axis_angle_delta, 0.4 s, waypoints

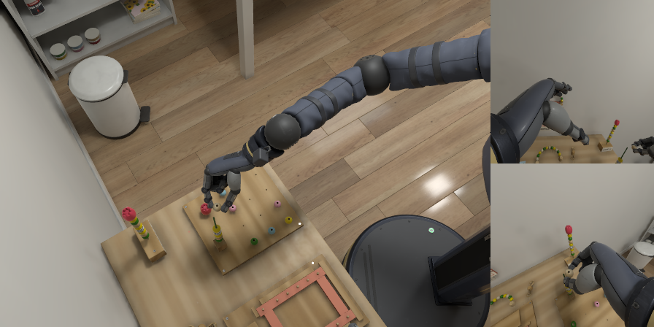R 689 3 240, 19 64 -74, 96 -28 0, 7, tips 15 29 125, 16 60 125, 7 43 69, -10 41 62, -21 40 56. L 479 310 411, 75 -54 -38, -66 -62 -42, 96, tips 15 12 123, 21 -106 124, 4 -106 125, -13 -107 122, -28 -104 102. Base. Camera 595 351 1154, 3 -44 -90, -100 -2 -3

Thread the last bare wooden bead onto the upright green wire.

right position: 0.9 1.8 -0.8; rotation: -0.62 -0.73 -0.28 0.1; gripper: 0.0; thumb: 0.0 0.4 -0.1; index: 0.1 -0.4 -0.1; middle: 0.0 0.0 0.0; ring: 0.0 0.0 0.0; little: 0.0 0.0 0.0
left position: 0.0 0.1 0.0
base: 0.0 0.0 0.0
